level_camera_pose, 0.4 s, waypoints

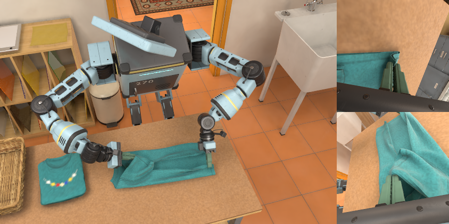R -168 1178 769, 78 57 27, 13 28 -95, 1. L 192 1209 748, 10 79 -60, 12 -61 -78, 4. Base. Camera 2048, 0 75 67, 100 0 0
R458794442578557527513528405001 L548802437510579440512439422004 B500500500

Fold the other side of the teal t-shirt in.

R458795443578556528517523404000 L548803437510579439512439422003
